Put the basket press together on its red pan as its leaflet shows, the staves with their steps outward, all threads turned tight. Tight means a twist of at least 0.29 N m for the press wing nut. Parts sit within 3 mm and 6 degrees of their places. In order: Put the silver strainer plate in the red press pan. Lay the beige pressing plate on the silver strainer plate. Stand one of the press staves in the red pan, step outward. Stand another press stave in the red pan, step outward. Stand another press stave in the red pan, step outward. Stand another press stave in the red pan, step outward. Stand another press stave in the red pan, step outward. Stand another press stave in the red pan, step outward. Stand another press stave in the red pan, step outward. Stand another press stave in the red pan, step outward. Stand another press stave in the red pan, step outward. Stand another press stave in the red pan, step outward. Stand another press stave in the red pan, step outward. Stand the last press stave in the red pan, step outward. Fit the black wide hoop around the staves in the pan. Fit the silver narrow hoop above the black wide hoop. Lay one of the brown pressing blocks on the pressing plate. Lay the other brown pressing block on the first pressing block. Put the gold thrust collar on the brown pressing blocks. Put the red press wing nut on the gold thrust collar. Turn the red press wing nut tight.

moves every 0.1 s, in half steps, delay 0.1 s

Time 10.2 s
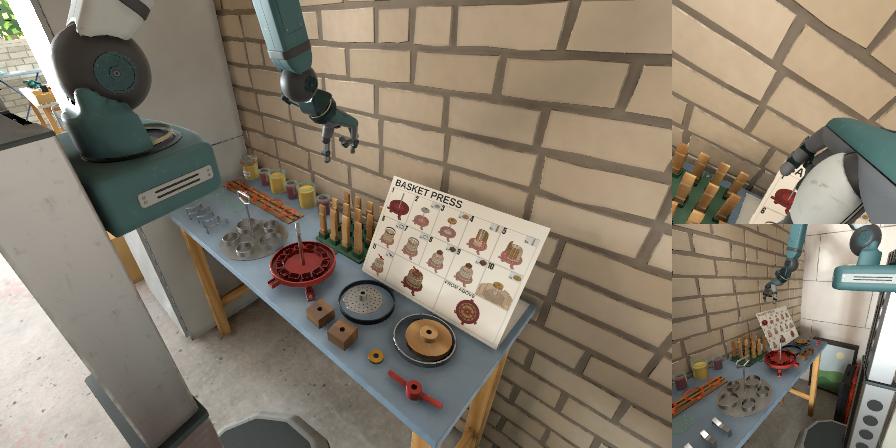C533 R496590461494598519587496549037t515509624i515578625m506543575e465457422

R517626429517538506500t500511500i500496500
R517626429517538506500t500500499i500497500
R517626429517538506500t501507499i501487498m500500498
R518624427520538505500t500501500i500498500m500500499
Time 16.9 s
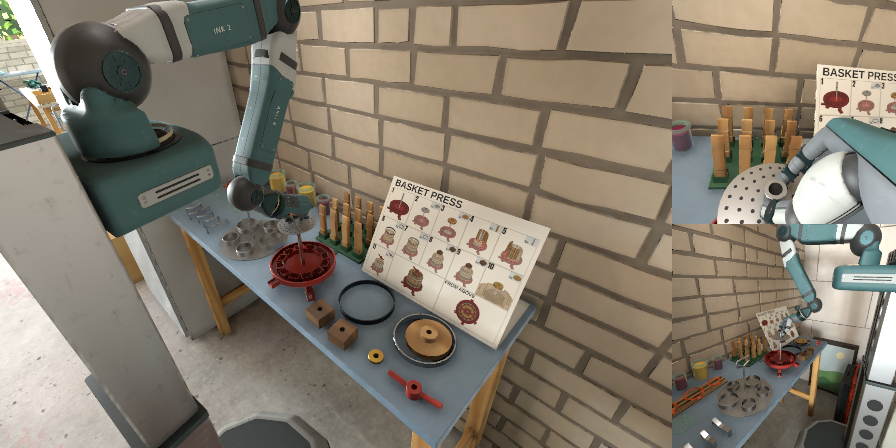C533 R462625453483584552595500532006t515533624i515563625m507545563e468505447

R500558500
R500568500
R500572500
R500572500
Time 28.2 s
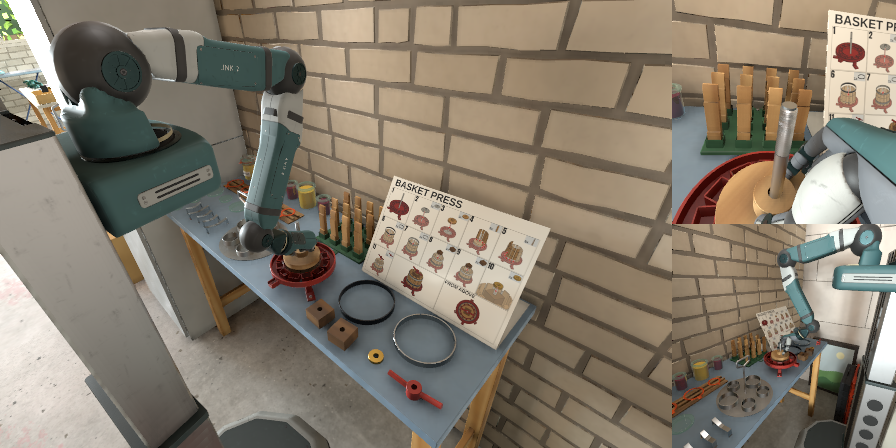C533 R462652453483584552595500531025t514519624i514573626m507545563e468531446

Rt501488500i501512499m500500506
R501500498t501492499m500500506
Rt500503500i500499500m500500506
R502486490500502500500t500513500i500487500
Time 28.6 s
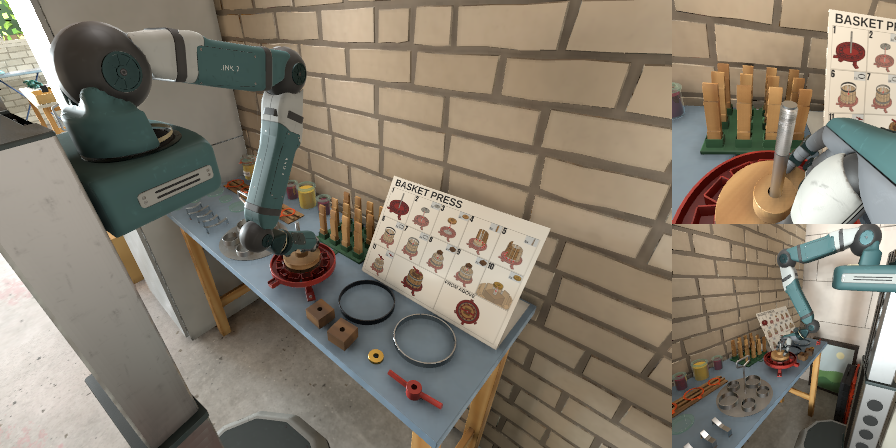C533 R462652453483584552595500531044t515506624i515587625m507544571e468531446

R507466479500506500500
R515450472498508499500t500511500i500488500
R523442469496508498500t500509500i500489500
R546452495486500492500t500508500i500496500
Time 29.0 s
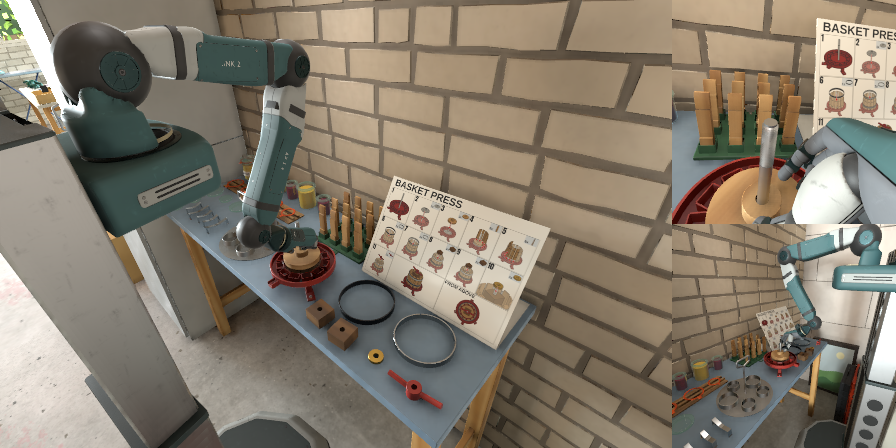C533 R464645449486584552596500527023t515520624i515572625m507544574e473523444

R574472531476486485500t500507500i500495500
R583484568468472483500t500503500i500497500
R576486589468464483500t500499500i500499500
R565482600470460484500t500501500i500498500m500500499
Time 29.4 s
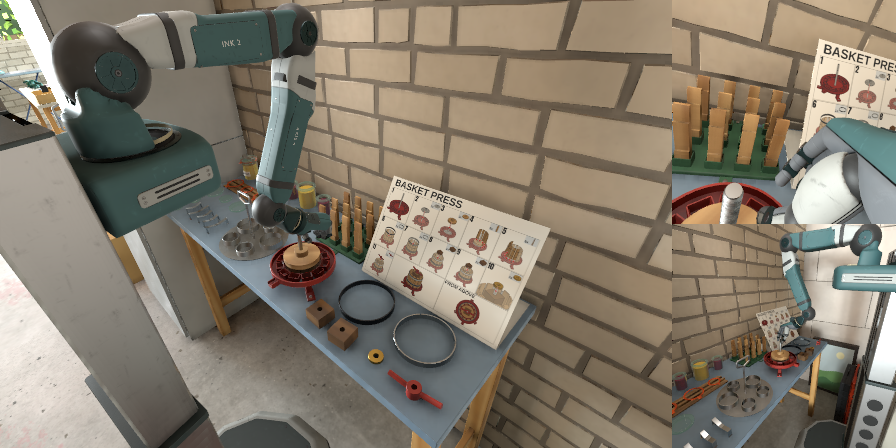C533 R478639456489593535592496539013t515527624i515566625m507544574e475506442

R559480602472460485500t500501500i500499500m499500500
R558482599473462488500i500498500m500500499
R555490593476466489500t500501500m500500501
R538512566484474493500t500505500i500495500
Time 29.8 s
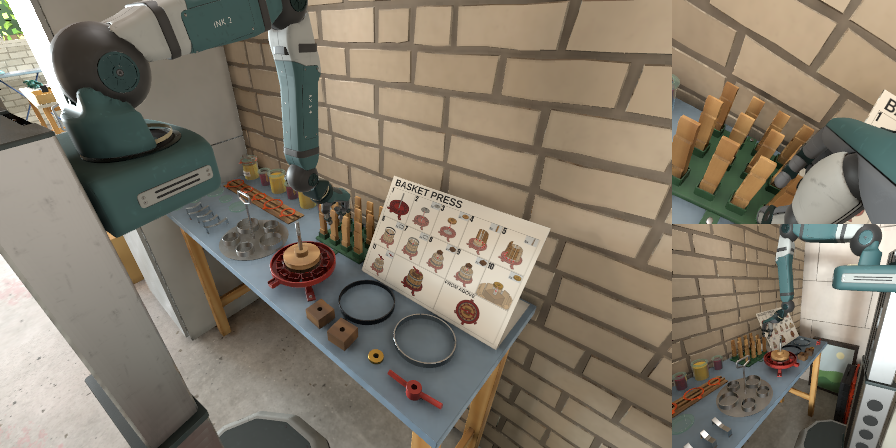C533 R491636475492599513577498563012t515527624i515565625m506544573e472497443

R520536533491486496500
R505550509t500505500i500495500
R500546500t500505500i501495500
R498530499t500504500
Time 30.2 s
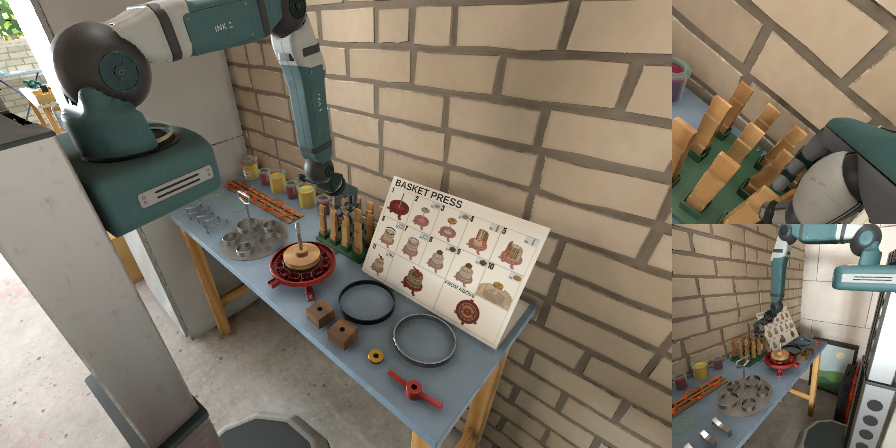C533 R495643482493600506571501570004t515533624i516560626m506544574e472505445

Rt500501500i500499500
R500502500t500502499i500498499m500500499
Ri500497499m500500498
hold
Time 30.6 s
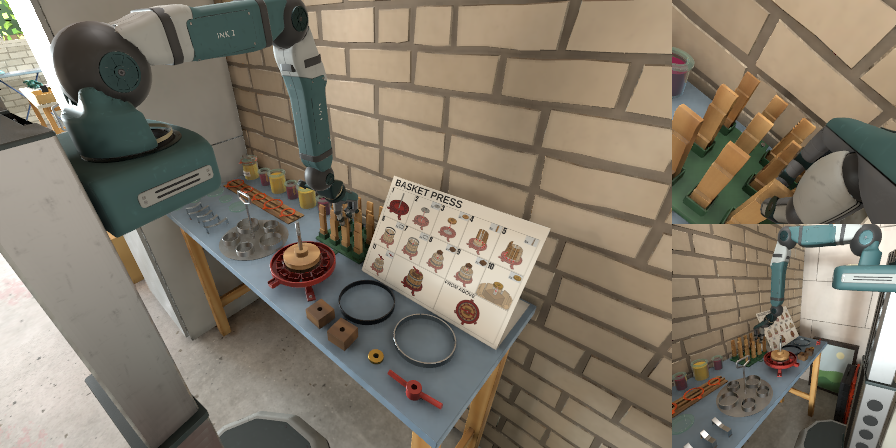C533 R495646482493600506571500570000t515535624i516557625m507544574e472507445

R500482500i500498500
R500460500m500500499
R496444500493490497500
R489440500480474495500
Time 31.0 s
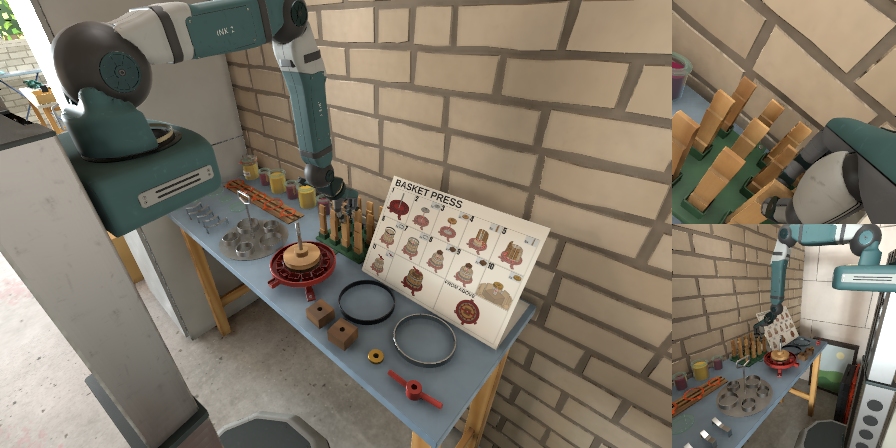C533 R495641482494600506571500570000t515535624i516556626m507544572e471500444

R481452503468458492500
R475472502459444493500
R473488501457436494500
R473496501457432494500
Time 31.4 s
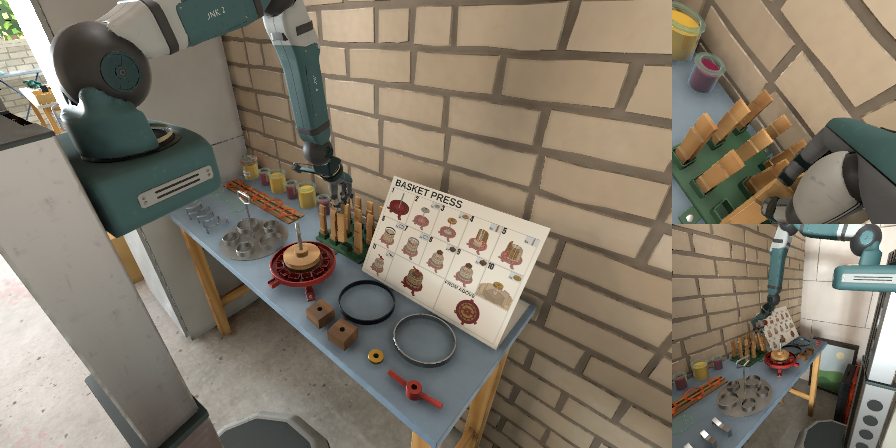C533 R491633481501598482546516588000t515535624i516556626m507544572e467491445

R473498497460430497500
R474498495461430498500
R476498494464430501500
R477496492465428504500
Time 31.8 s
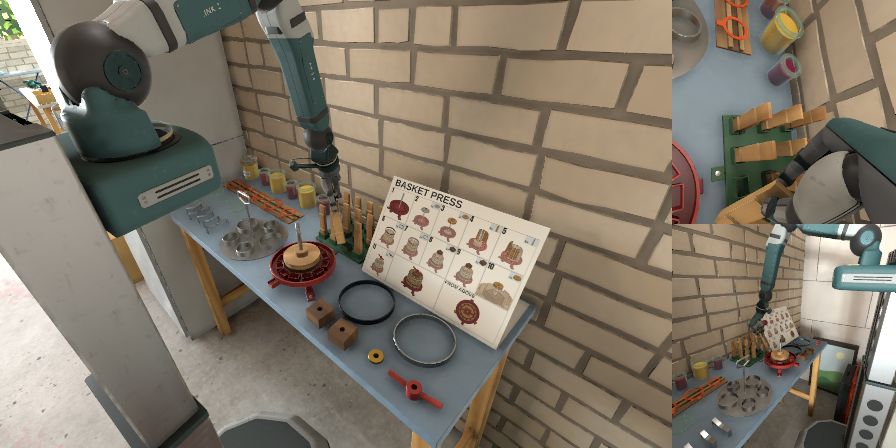C533 R487632479518590460501540591000t515535624i516556626m507544572e463491448

R479494488467428505500
R482492487470426508500
R482490485471426511500
R483488484472426514500
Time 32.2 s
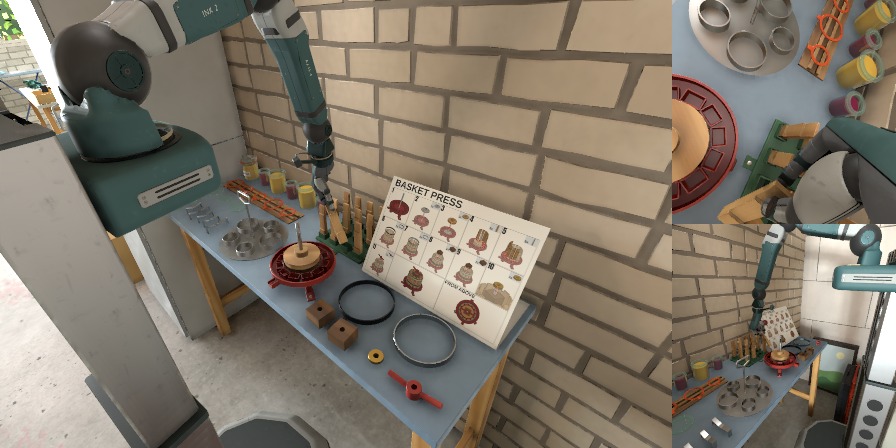C533 R483631477537581455455558568000t515535624i516556626m507544572e460492450

R486488483475428517500
R487488485475428522500
R487488485476428524500
R487490485479428528500
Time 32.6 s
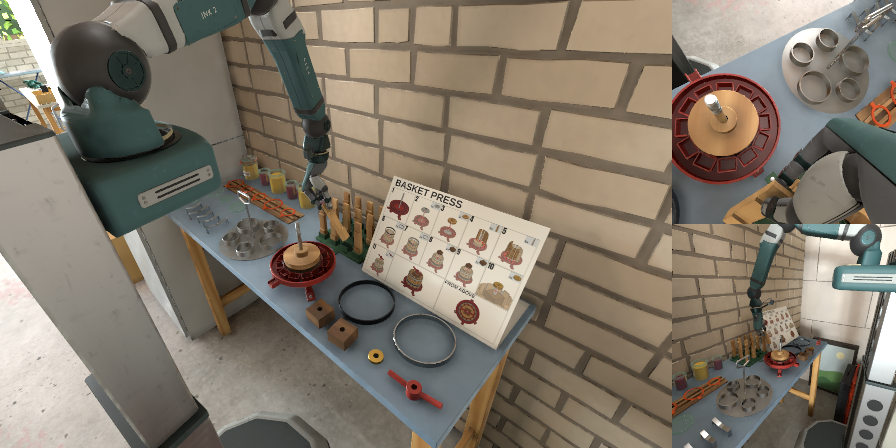C533 R481628474549579464423559525000t515535624i516556626m507544572e458493451

R490494484479430532500
R490496484480432535500
R492498488483434538500
R493502490485436544500
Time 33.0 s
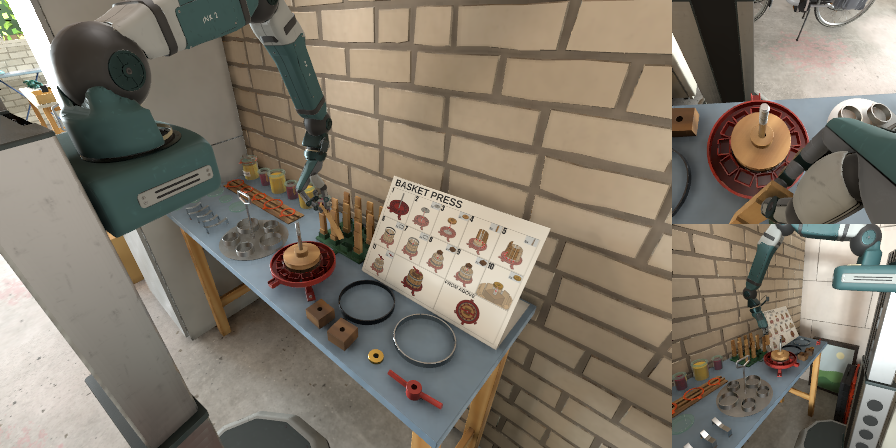C533 R478627471544586476411539475000t515535624i516556626m507544572e458498452

R495506491487440544500
R495508491488446545500
R497506492492458538500
R500504496495472526500
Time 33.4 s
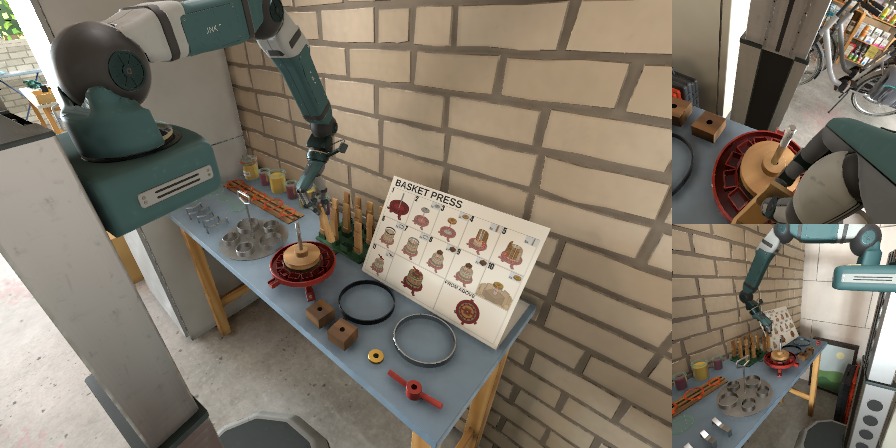C533 R477628469524596483422508438000t515535624i516556626m507544572e460506453

R498502499498486514500
hold
hold
R500500500500500500500
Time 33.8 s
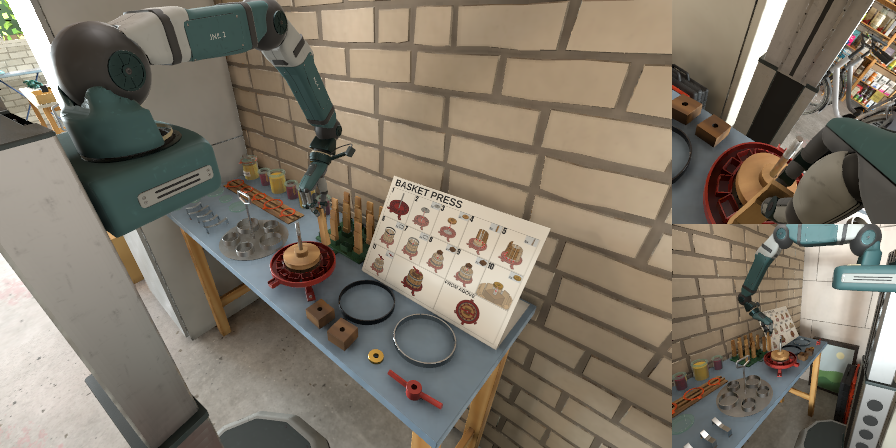C533 R476629469516597483428500431000t515535624i516556626m507544572e460508453

hold
hold
R499500502495506496500
R498500504487516490500
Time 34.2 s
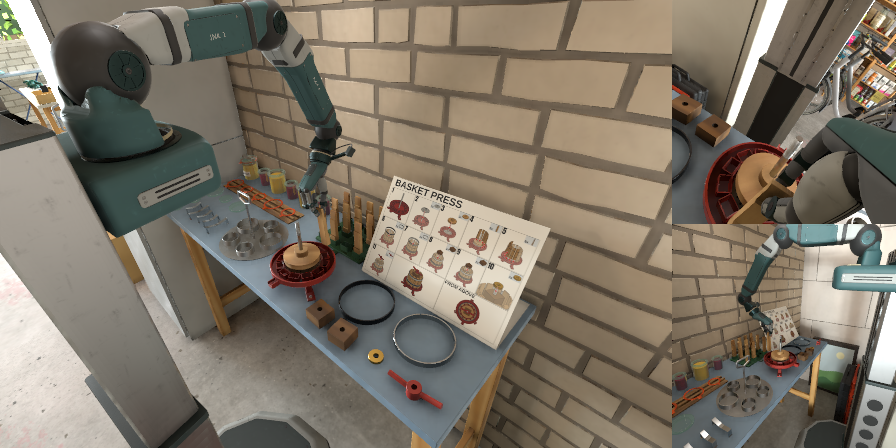C533 R477629469516597483427500431000t515535624i516556626m507544572e460509453

R498502504484520486500
R498502504486520487500
R499502502491512491500
R500500500
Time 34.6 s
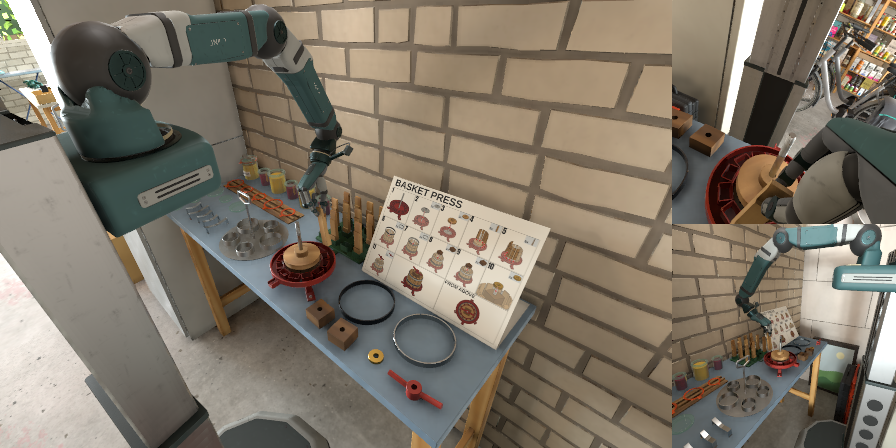C533 R476629469522593471419500441000t515535624i516556626m507544572e459514454

hold
hold
R495502498504496502500
R488504497506492501500t501505499i501495498m500500499
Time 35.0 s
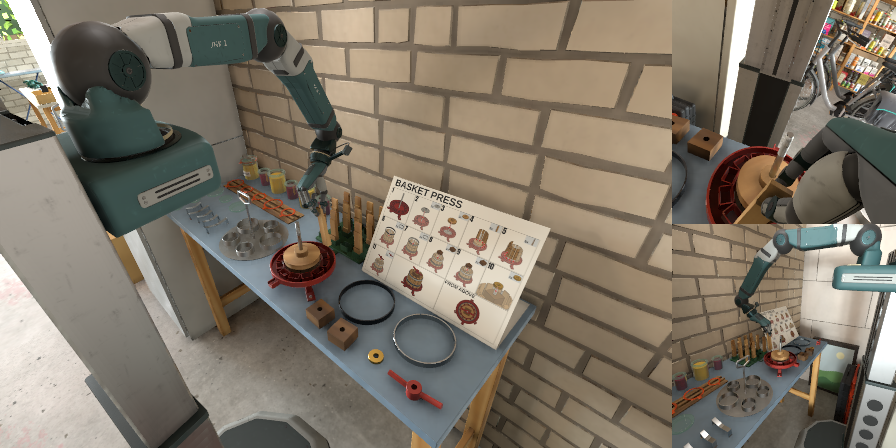C533 R476629469522593470419500442000t515535624i516556626m507544572e459513454

R480506495510488502500t501507498i501492497m500500497
R477508492513488501500
R480510486510490502500m500500497
R485510484506492501500m500500497
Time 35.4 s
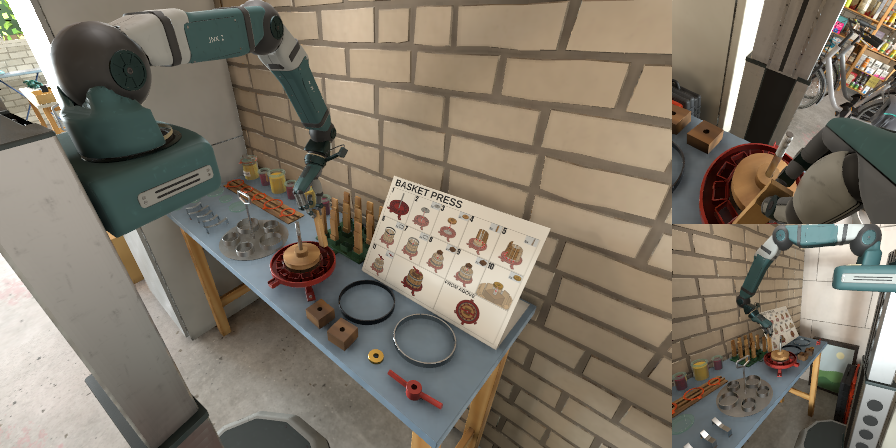C533 R472631468523595479423504436000t515536624i516555625m507544569e457508455

R491508487504496502500m500500497
Rm500500497
R499500497
Rm500500497
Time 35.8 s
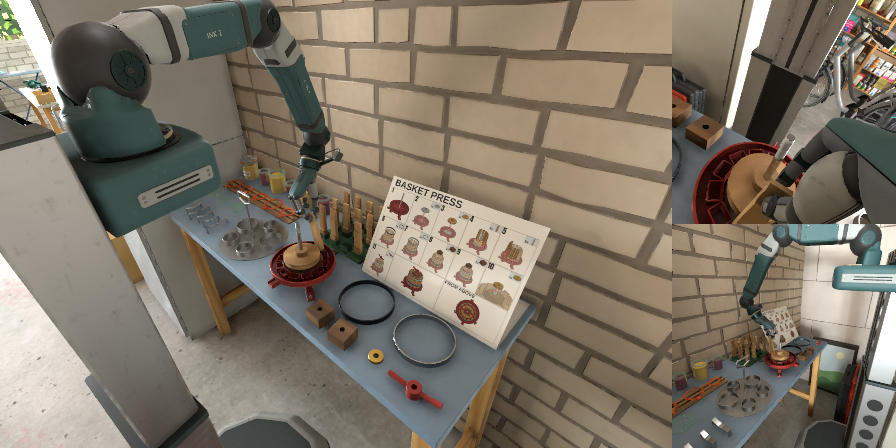C533 R470632466523596481425505434000t515536624i516555625m507544566e456507455

hold
hold
R497502501
R497506503500498500500
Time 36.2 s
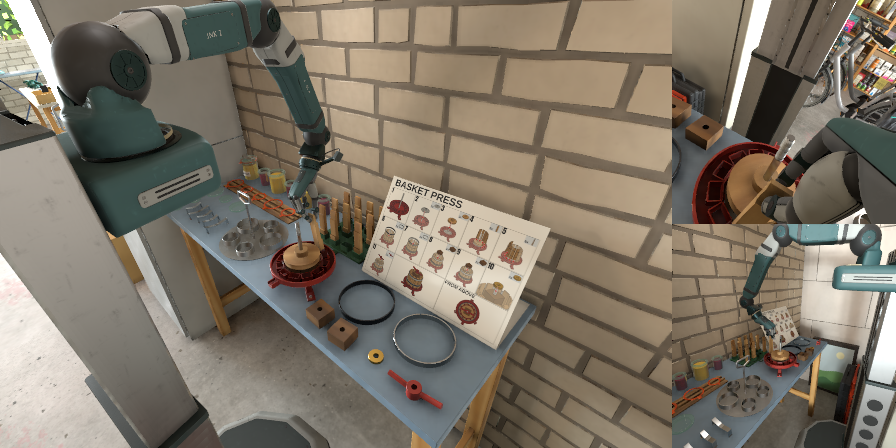C533 R470632466523596481425505434000t515536624i516555625m507544563e456507455

R497508501
R500510500
R500510500
R500512500
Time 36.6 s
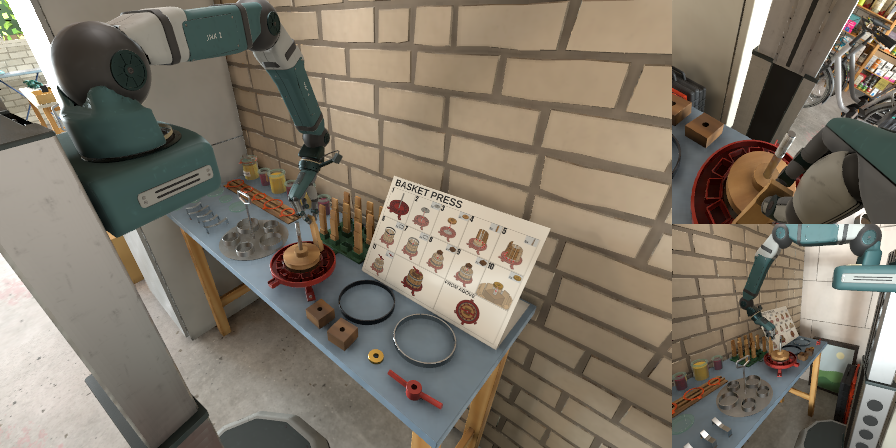C533 R470634467523596481426505433000t515536624i516555625m507544563e456509455

hold
hold
hold
hold
R506504496500502500500
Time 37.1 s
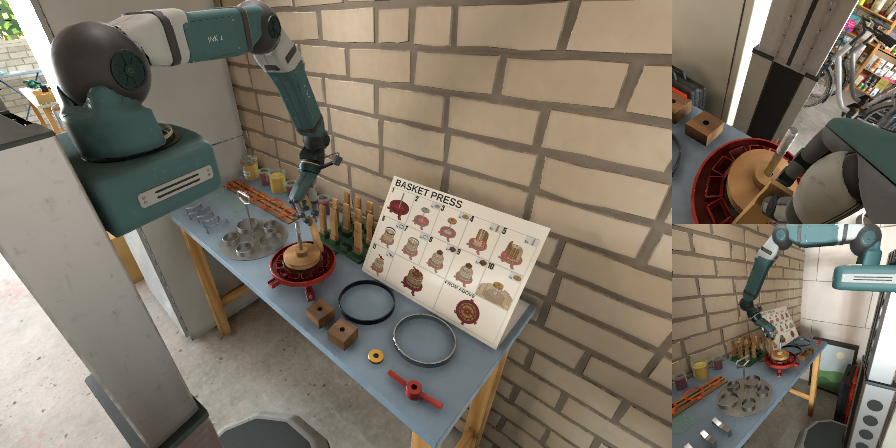C533 R470635467523596481426505433000t515536624i516555625m507544563e456510455

R511508494500504500500
R514508493500504500500
R511508494500504500500t501505499i501495498m500501500
R506508496t500502500i500498500m500501500
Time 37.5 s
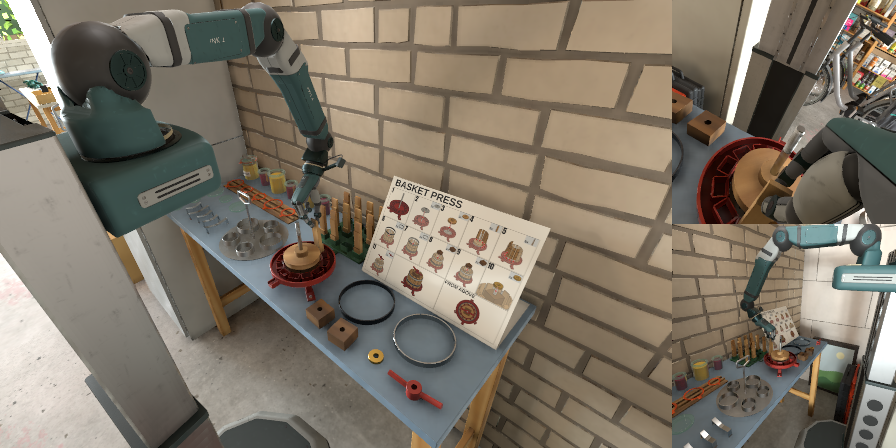C533 R472637465522596481424505435000t515536624i516555625m507544563e458512454

R501506498t500499500i500501500m500499500
R500504500t500497500i500503500m500499500
Rt500495500i499505500
Rt500493500i499508500m500500502
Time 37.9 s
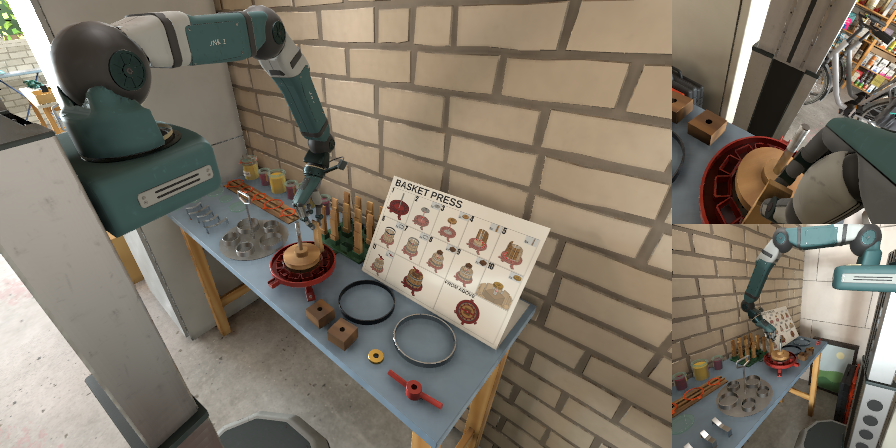C533 R473638465522596481424505436003t515533624i516558625m507544563e458513454

Rt500496500m500499507
Rm500500506
R500494500m500500503
R500472500m499500502
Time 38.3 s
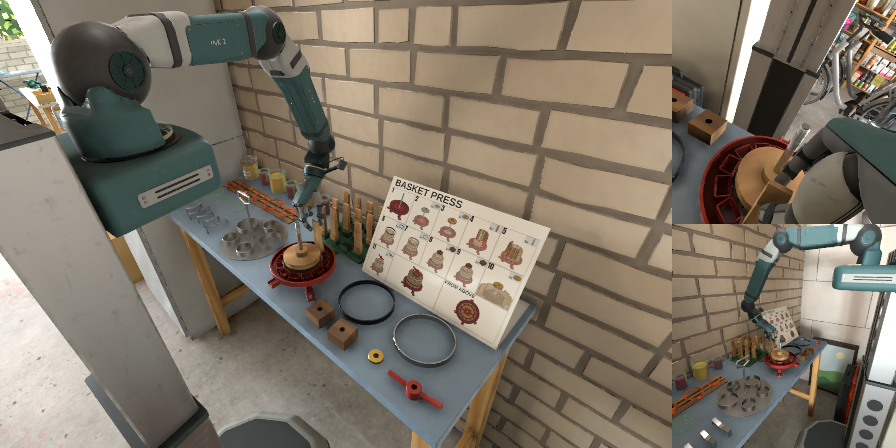C533 R473637465522596481424505436010t515529624i515565625m507544569e458512454

R501452503502504496500m499500502
R501442507503516484500
R502448514504532471500m500500502
R504468521509546460500m500500502
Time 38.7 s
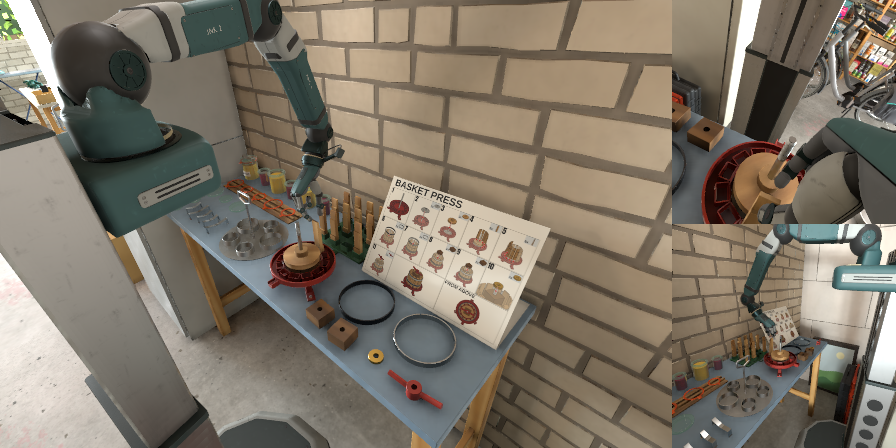C533 R473627467530593480418515445010t515529624i515565625m506543571e457501453

R506490527511556457500m500500502
R507504529515562456500m500500502
R509510528516566459500
R512510527518568464500
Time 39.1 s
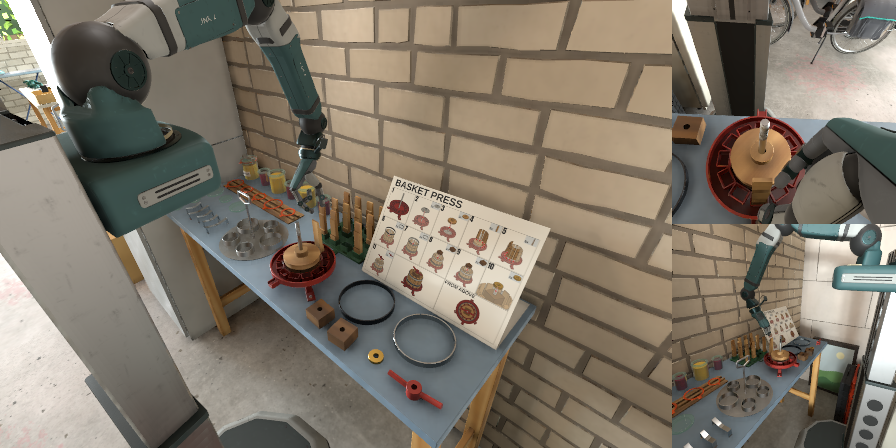C533 R475626472547583471412545485010t515529624i515565625m506543573e455496453

R513510525519568467500
R513510524522568470500
R514510522524570476500
R516508523525570478500
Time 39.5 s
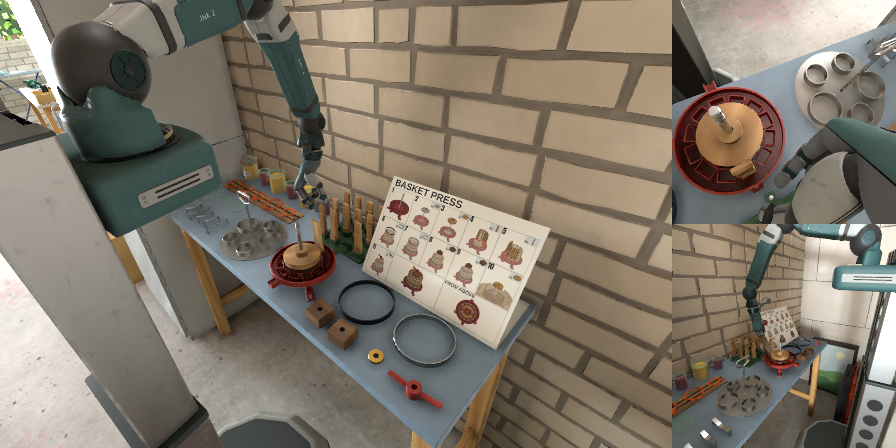C533 R477628477547578459428560533010t515529624i515565625m506543574e456494453

R515508520526572481500
R515510520526572486500
R513510519529572489500
R513508519531572490500
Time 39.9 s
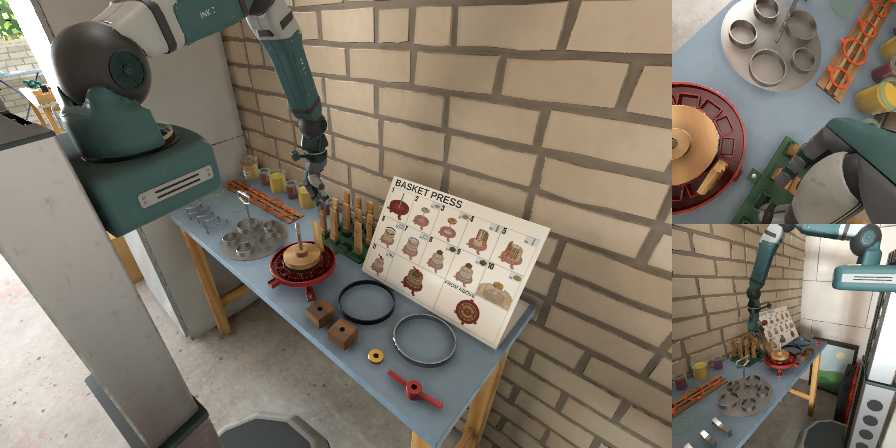C533 R480630481533582453463557573010t515529624i515565625m506543574e458492451

R514508517534570493500
R514506517534570498500
R514506517535570500500
R513504515536568503500
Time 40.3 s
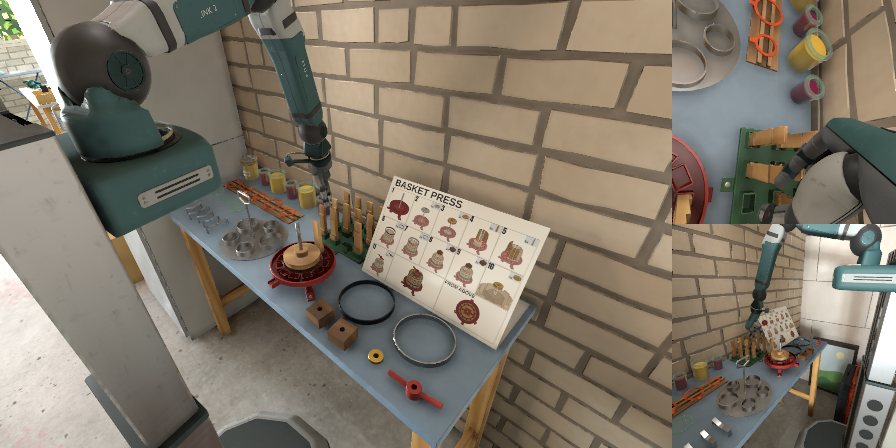C533 R482632485513592462507537593010t515529624i515565625m506543574e460491450

R514502513540568505500
R514502513541566507500
R513506510542564510500
R513516510543560513500
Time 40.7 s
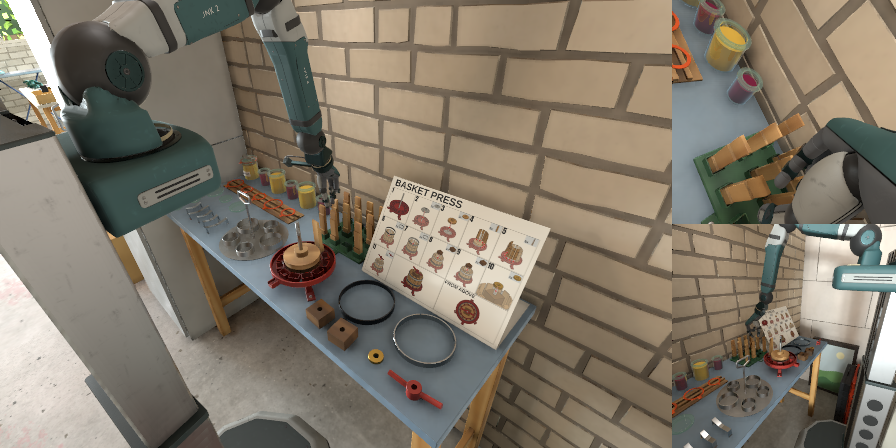C533 R484633489496599487549513586010t515529624i515565625m506543574e463492448

R512526508541554512500t500504500i500496500
R507542503529536509500
R504552502517520506500t500504500i500495500
R502552501t500504500i501495500
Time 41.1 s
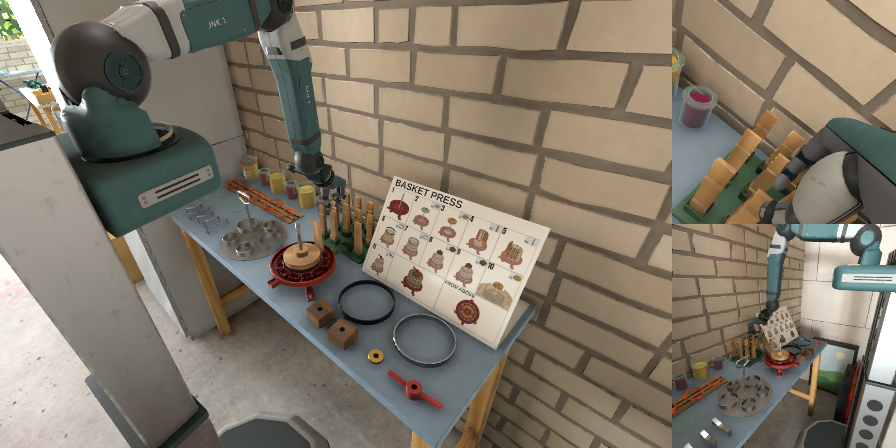C533 R485640491488599511571501571004t515533624i515561625m506543574e465502449

R500542500i501495500
R500524500t500504500
Rt500501500
Rm500500499
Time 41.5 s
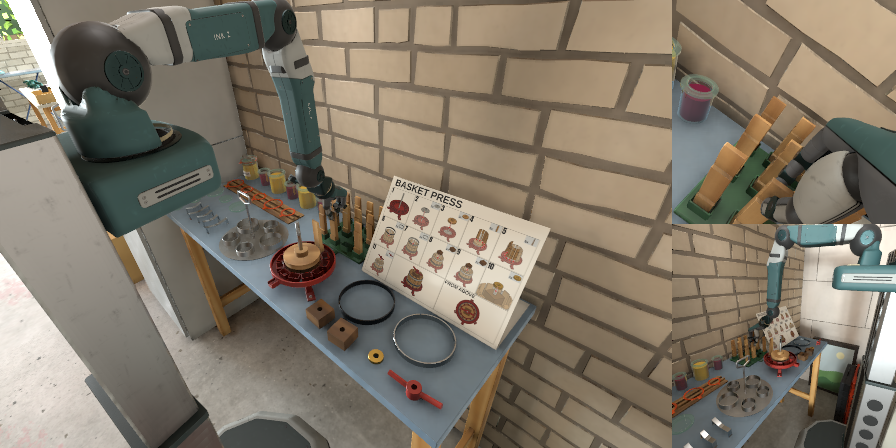C533 R485646491488599512571500570000t515536624i516557626m506543574e465508450

Rt500501499i500497499
R501494498m500500498
R501472498
R501450498501504503500t500502500i500499500
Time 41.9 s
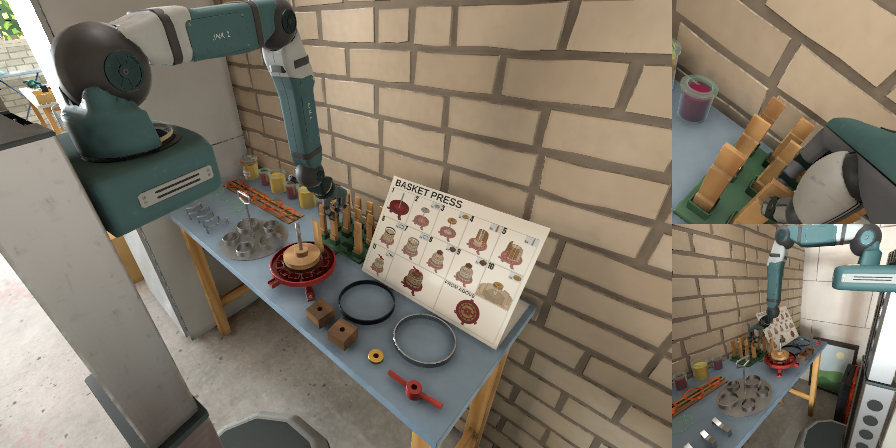C533 R485644491489599512571500570000t515535624i516556625m506543572e465506450

R498440495498516514500
R496444489496532529500
R494464484493548541500
R493482481490560546500i500498499
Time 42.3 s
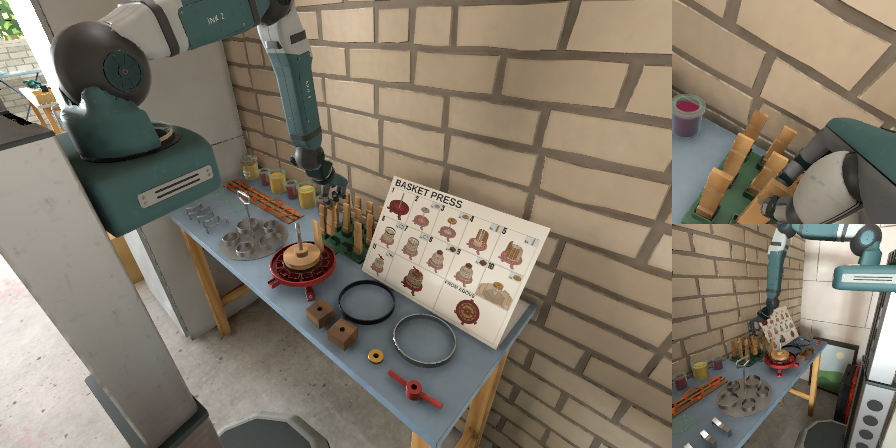C533 R484634489474596514583515554000t515536624i516556626m506543572e465494447

R492496479488564547500
R489498480487566544500
R488498479484568541500
R488496479481570537500
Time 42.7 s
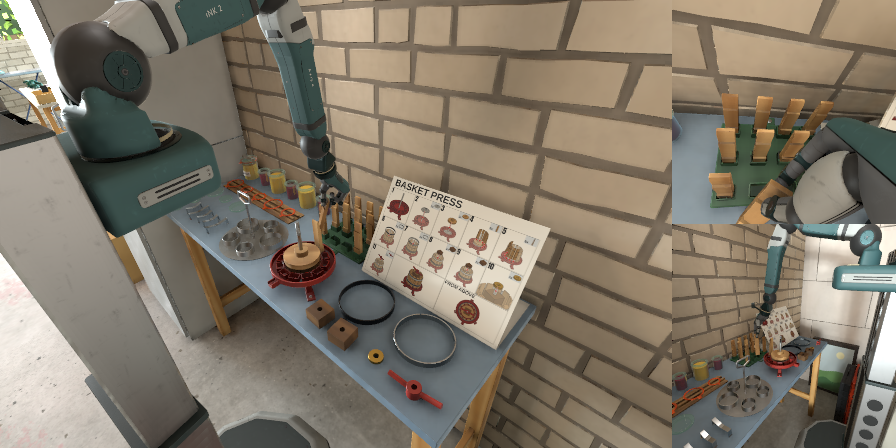C533 R481633486454586523589545509000t515535624i516556625m506543572e465491446

R485492480479570532500
R483490479476572529500
R482486481473572525500
R481484483470572522500
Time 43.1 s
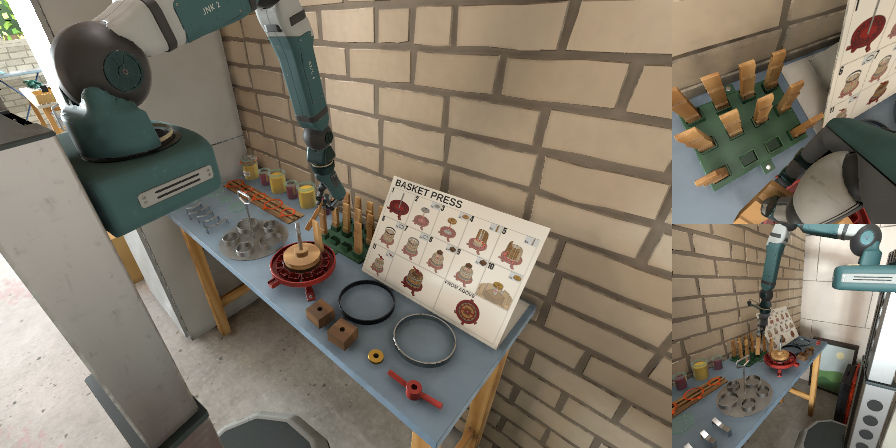C533 R477630482451580535569560459000t515535624i516556625m506543572e464489446

R481484485466572517500
R479486484463570514500
R478488486459568508500
R477492487456568504500
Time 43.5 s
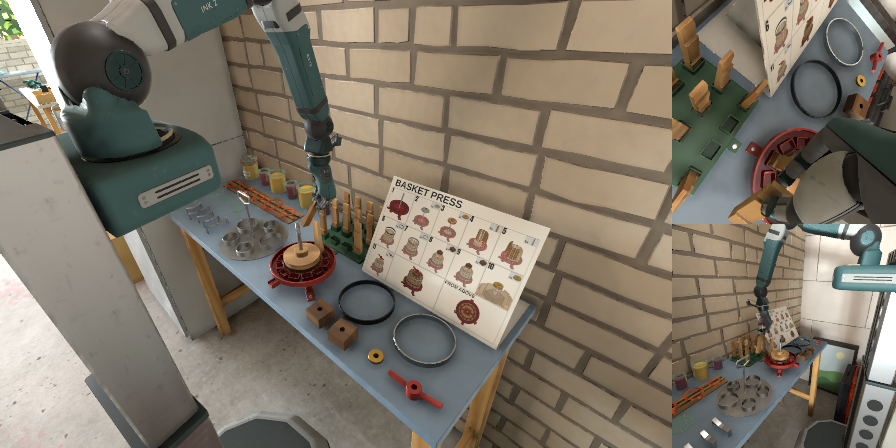C533 R473627479462585537531549419000t515535624i516556625m506543572e461489448

R476496489452566498500
R476500489450562495500
R479506488449556490500
R481508489455548488500
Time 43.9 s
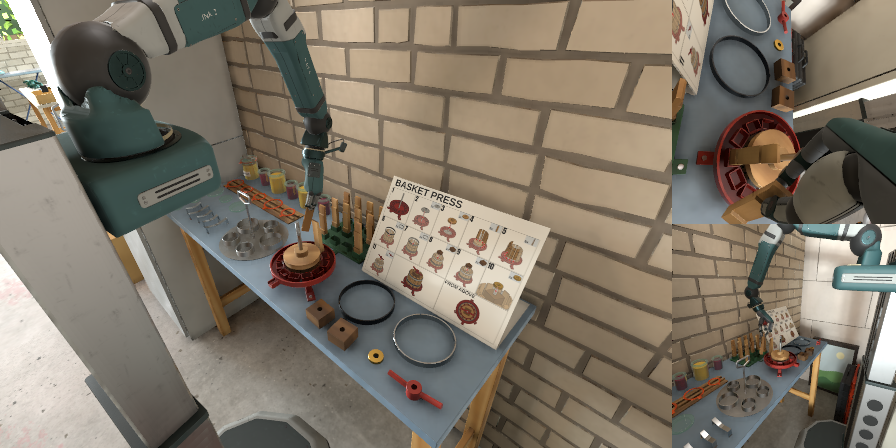C533 R469628476478596519491518402000t515535624i516556625m506543572e458497452

R486506492466534489500
R491504496475522491500
R496502498486512496500
hold
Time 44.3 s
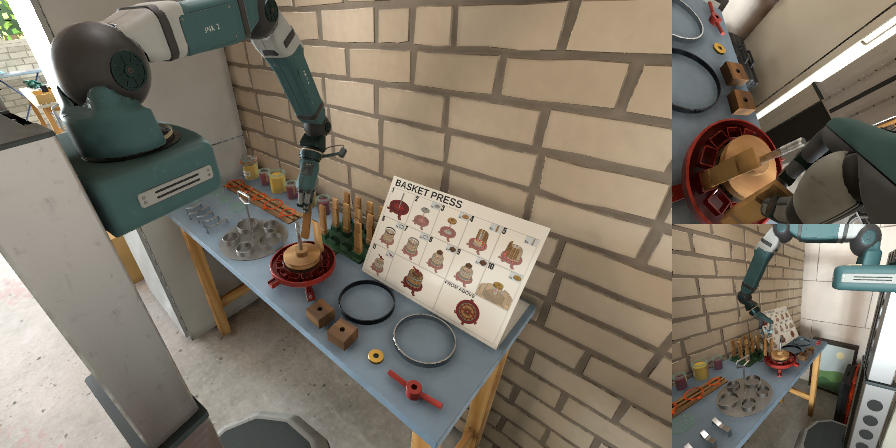C533 R467629474486599504474500403000t515535624i516556625m506543572e456504455

hold
R503502499501492507500
R503502499503486512500
R504500500503482517500
